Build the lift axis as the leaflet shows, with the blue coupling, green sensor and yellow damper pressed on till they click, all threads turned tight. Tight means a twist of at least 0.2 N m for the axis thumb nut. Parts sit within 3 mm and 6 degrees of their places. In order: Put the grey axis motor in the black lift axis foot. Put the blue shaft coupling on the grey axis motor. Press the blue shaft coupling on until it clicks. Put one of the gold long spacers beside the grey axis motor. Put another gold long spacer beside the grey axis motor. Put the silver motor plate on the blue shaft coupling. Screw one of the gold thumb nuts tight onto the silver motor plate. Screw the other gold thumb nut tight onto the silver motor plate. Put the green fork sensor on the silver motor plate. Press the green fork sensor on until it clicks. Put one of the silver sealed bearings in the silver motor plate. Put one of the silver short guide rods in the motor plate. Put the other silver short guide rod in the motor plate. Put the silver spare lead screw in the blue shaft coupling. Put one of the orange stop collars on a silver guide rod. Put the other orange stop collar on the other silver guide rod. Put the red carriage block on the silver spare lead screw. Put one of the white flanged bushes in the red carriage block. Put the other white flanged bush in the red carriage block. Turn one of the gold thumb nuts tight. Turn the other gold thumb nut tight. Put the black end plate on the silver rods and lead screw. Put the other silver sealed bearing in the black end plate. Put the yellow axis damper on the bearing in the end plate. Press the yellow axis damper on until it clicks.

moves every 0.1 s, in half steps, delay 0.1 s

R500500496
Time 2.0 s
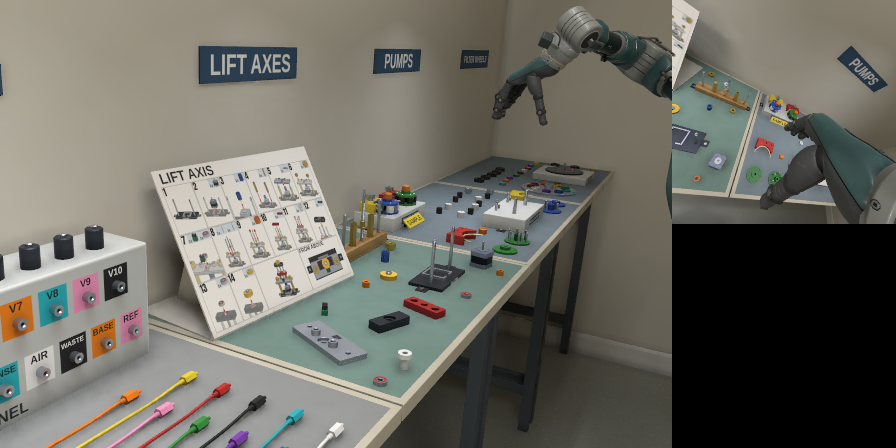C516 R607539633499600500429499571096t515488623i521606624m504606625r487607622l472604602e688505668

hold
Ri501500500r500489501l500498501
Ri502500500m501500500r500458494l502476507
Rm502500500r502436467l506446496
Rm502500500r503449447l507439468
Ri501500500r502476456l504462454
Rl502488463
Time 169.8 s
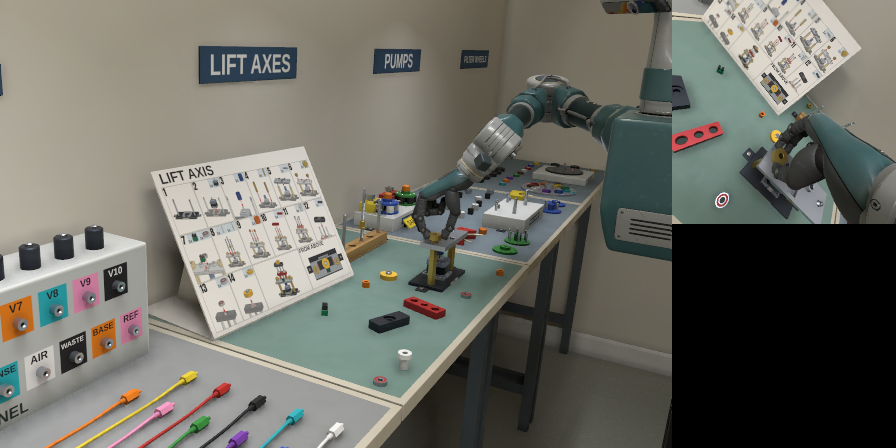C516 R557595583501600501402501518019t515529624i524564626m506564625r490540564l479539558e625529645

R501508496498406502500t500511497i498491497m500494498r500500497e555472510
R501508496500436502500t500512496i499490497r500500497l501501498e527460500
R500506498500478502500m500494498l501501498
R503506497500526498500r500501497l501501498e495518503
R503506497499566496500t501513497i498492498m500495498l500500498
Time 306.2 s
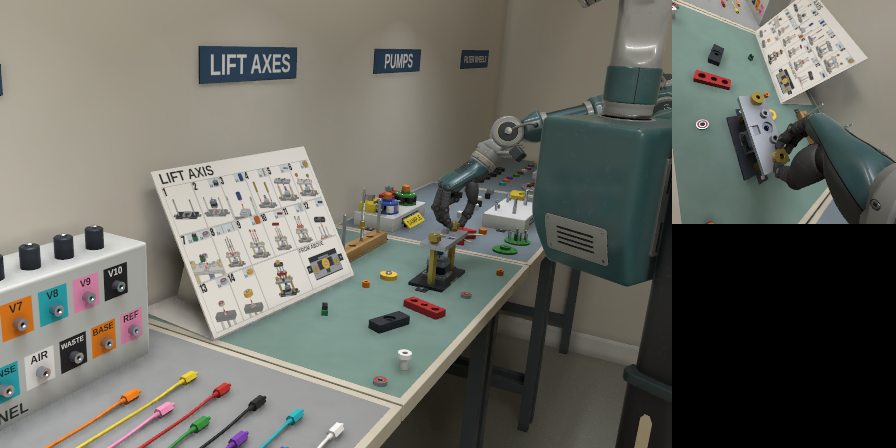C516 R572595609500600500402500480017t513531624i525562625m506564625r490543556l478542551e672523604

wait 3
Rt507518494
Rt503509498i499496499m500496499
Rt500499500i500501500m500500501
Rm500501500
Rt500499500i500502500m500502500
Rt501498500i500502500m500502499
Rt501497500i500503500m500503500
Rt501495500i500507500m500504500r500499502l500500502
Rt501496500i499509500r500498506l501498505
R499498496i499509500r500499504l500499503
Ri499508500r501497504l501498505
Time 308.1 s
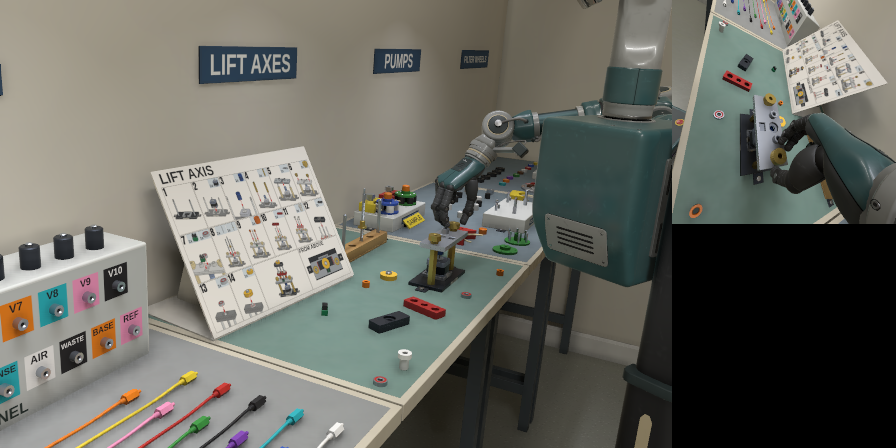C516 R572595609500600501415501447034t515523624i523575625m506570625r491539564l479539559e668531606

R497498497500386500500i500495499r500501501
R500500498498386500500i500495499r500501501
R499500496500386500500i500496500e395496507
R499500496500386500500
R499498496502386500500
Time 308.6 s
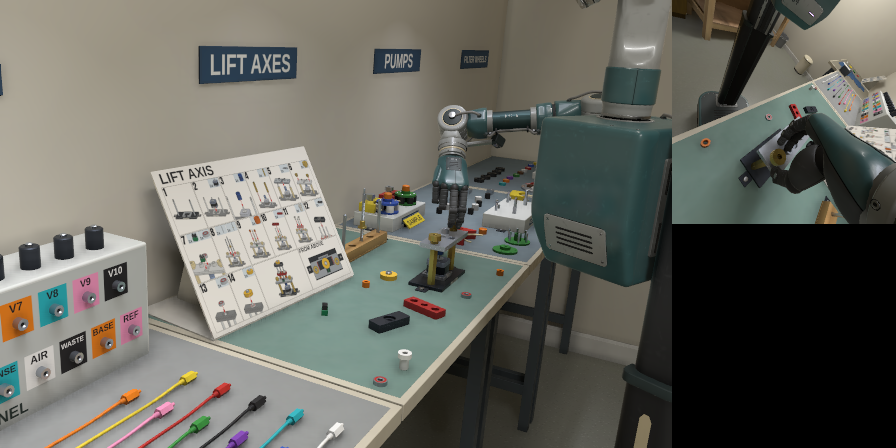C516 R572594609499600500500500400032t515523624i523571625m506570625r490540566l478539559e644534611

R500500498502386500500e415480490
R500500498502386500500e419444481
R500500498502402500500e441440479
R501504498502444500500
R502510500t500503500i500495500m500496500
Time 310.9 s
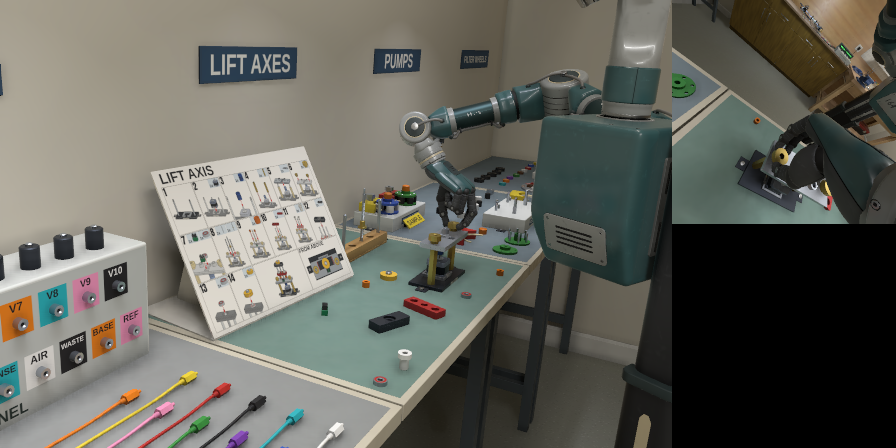C516 R572596609499600499587500451017t516530624i524562626m506563625r490540559l478541553e624525607

R498498499501530498500r500501499l500501498
R497496497502534500500t502521493m500491497
R499496496502536500500t504523492i498486495m500488496r500501499
R497498497500536500500t505526490i498485494m500487494r499501499
R497498497500536502500t506527490i497485495m499486494r499501499
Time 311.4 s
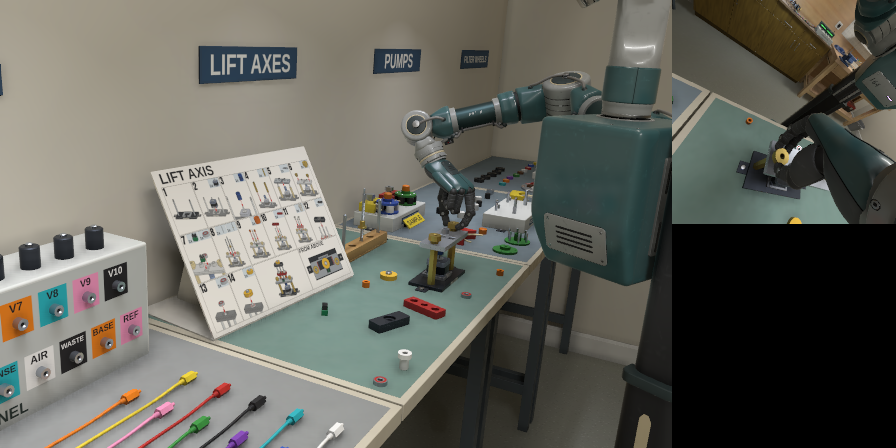C516 R572596609501600500573500432017t512531624i524562626m506564626r490542556l478542551e625526608

R497496497500536502500t508527490i497485495
R497496497500536502500r500501500
R497496497500536500500
R497496497500536500500e519496502
R497496497500536500500t511527489i495485494m500485493
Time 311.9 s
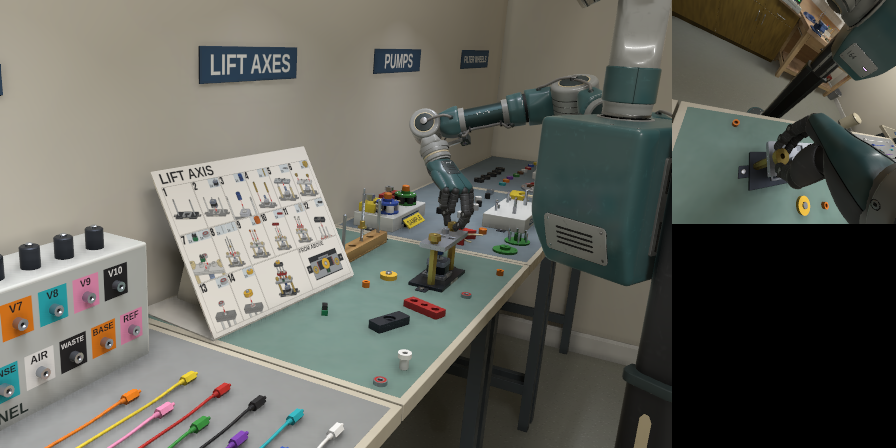C516 R572596609501600500548500413015t510532624i526560626m506564626r490543556l478542551e630527609

R497496497500536502500
R497496497500536502500
R495496497500532502500t513527489
hold
R495496497
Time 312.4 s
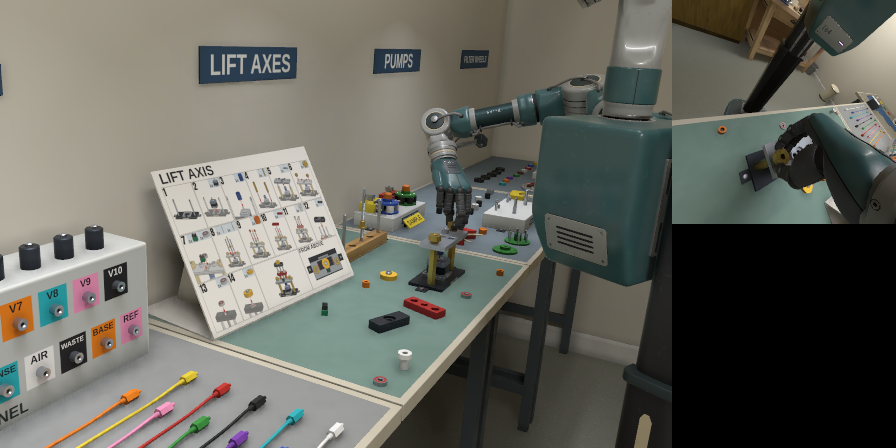C516 R572596609501600499521499402016t509531624i524561626m507564626r490543556l478542551e636527610

Rt515527489
hold
R499500496500500500500
hold
Rt515528489
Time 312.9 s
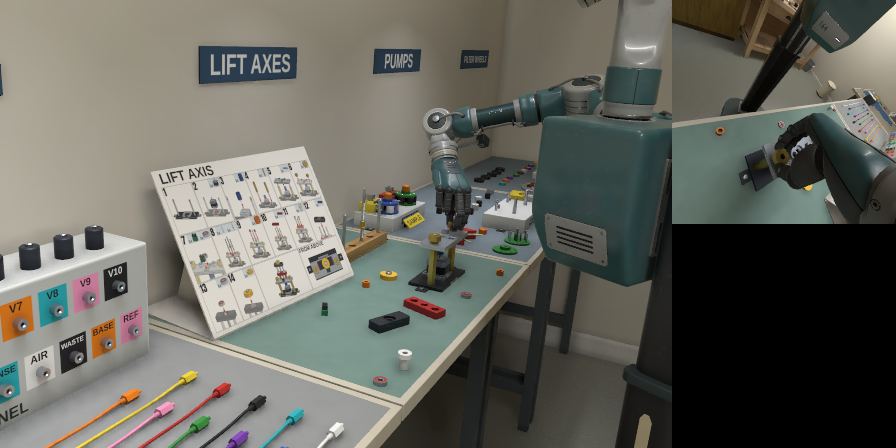C516 R572596609501600499519499402016t510531624i524561626m507564625r490543556l478542551e636527610

R500498498
R499498496500500500500t516528489
hold
hold
hold
R499498496500500500500t516529488
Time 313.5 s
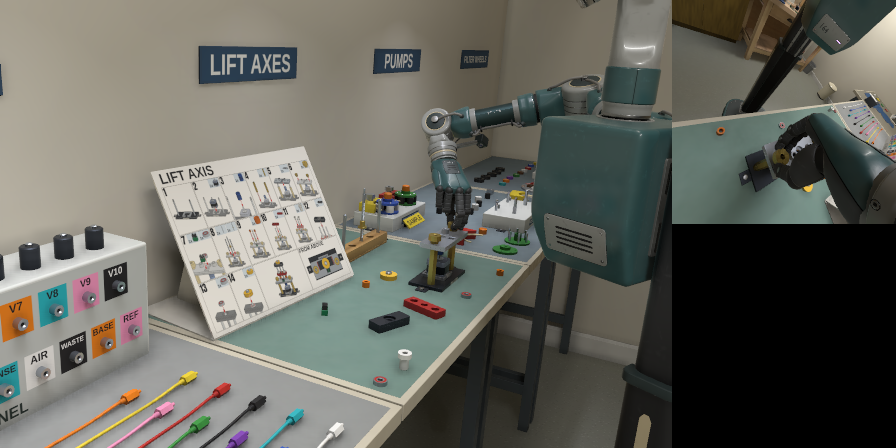C516 R572596609501600499521499402016t512531624i524560626m507564625r490543556l478542551e636527610

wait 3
Rt514526489i497485494m499487494
Rt507512497i499493498m499494498
Rt500499500i500501500m500501500
hold
Rt501499500i499502500m500502500
Rt501499500i499502500m500502500
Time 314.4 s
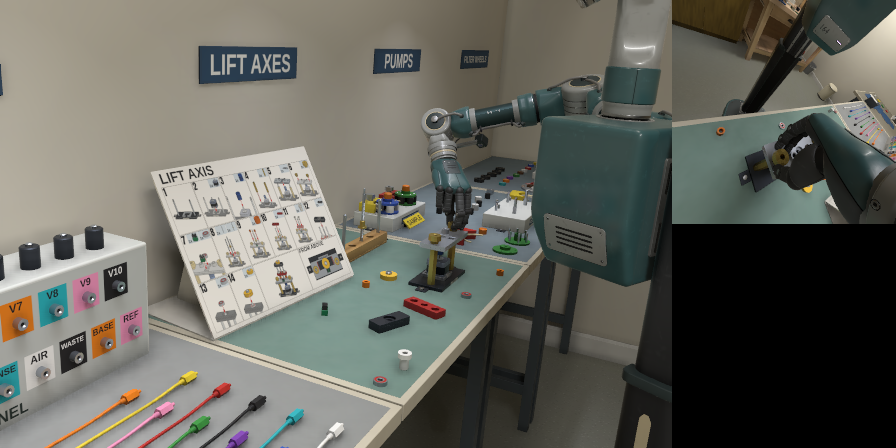C516 R572596609501600499521499402020t511528624i525562626m507565625r490543556l478542551e636527610

Rt501497500i500504500m500504500
Rt502494500i500509500m500506500r500498503l500498503
R501500498t503495500i500508499m500503500r500497504l500499503
Rt502498500i500504500r500498506l501498506
Rl501500504
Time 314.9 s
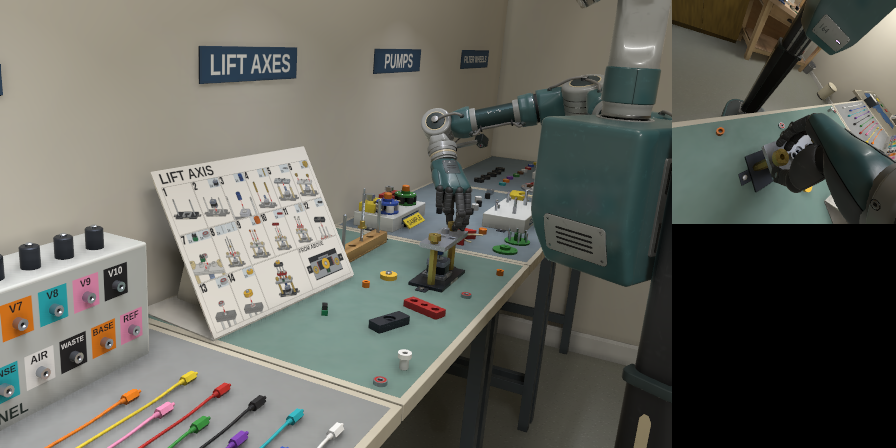C516 R572596609501600499520499402032t514523624i524570626m507571625r490541558l478541553e636527610

Ri500499500r500500502l500500503
Rr500500502l500500502
Rr500500502
Rr500500502
Rr500500502l501500501
R495494497503472503500r500500502
R491486498503426505500
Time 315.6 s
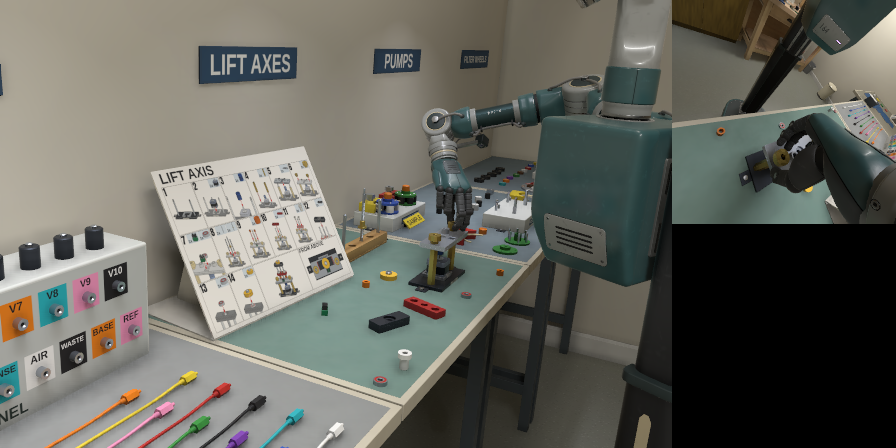C516 R572596609501600499520499402032t514523624i524570625m507570625r490540564l478540558e636527610

R489486497503394503500l500499501
R493492496502384501500e437486487
R499502496500414502500
R503506497500458500500t501501500i500499500m500498500
R504510499t501505500i500495500m500495500
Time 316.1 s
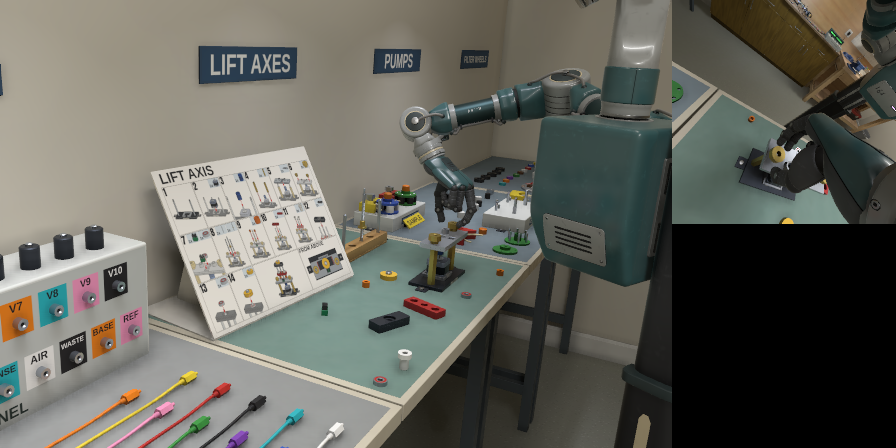C516 R570594609498600500583502445032t514523624i524570625m507570625r490540566l479539560e624524607

Rm500495500
Rt500505500i500495500m500495500
Rt500504500m500500499
Rt500504500i499500500m500500499
Rt500504500
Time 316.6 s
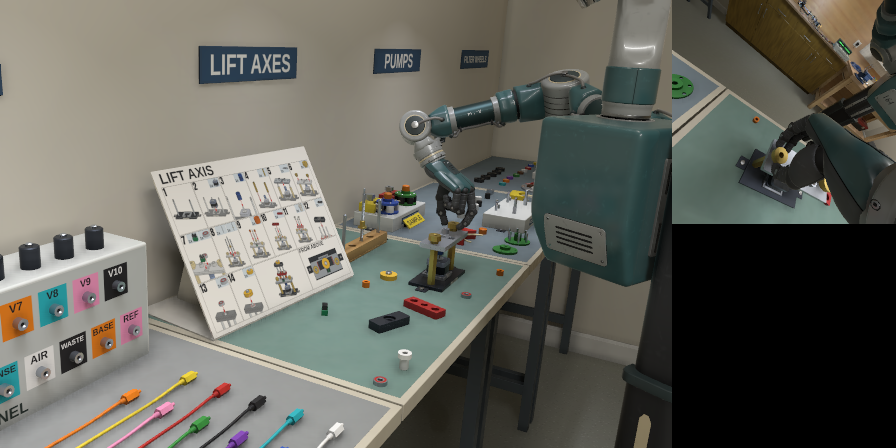C516 R571595609499600500586501448022t515529624i524566626m507566626r490540566l478539560e624525607

Rt500504500
Rt500501500i500497500
Rt501511496i499491498m499493498r500500498l500500498
Rt502521492i499486496m499488496r500500497l501500497
Rt502526490i498485495m499487495
Rt502521492i498487496m500490496r500500497l501501497
Rt502522492i498487496m500489496r500500497
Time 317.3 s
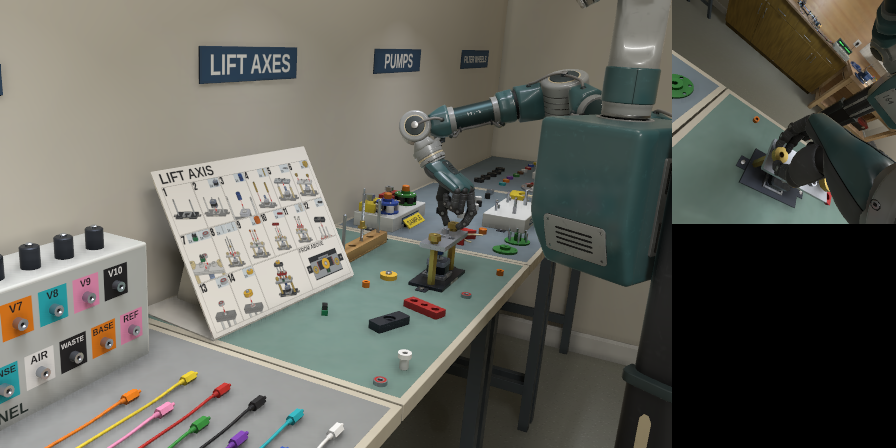C516 R571595609499600500586501448017t515533624i524565625m506565625r490540563l479539557e624525607

R499498496t502523491i498486496l501500498
Rr500500497l500500498
hold
Rt502525490i497486495r500501497l500500498
Ri497485495m500488495l500501498
Rr500501498
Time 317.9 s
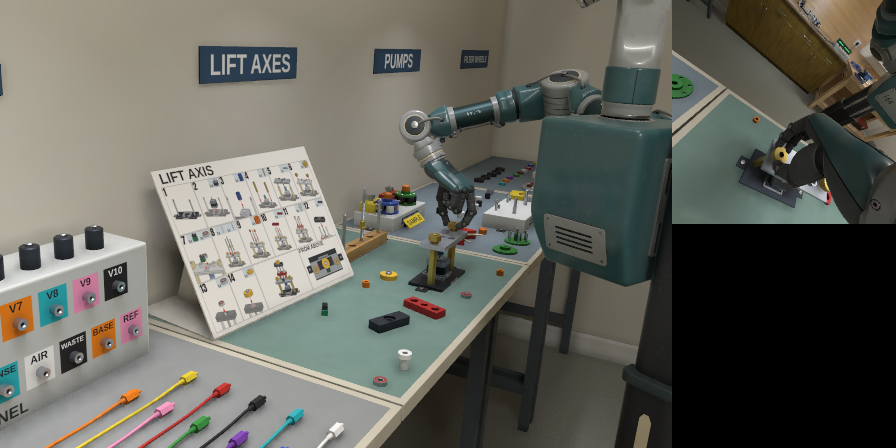C516 R571595609499600500586501448017t515533624i524565626m506565625r490541558l479540553e624525607

R499500496502508500500t503526489r500501498
R501500496501520498500
R503500495500530498500r499501499l500501499
R503500495500536498500
R501500496500538500500
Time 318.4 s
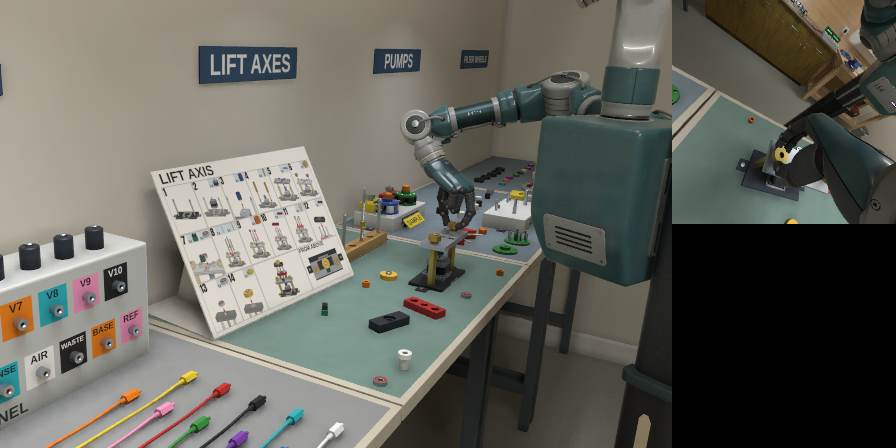C516 R571596609500600500575500433017t513533624i524564625m507565625r490542556l478542551e625526608

R501500494500538500500
R501500494500538500500t508527489r500501500
R499500494500538500500
R498500492500538500500t512527489i497489496m498486494
R496498493500540500500
